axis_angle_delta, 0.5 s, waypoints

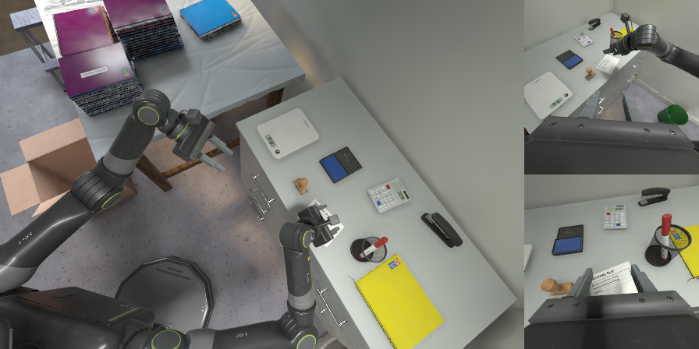R 546 -579 121, 50 -57 -65, -75 -66 0, 70. L 578 -223 290, -10 -77 -63, -99 13 0, 41. Camera 350 -348 887, 34 2 -94, 27 -96 7

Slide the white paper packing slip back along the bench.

done
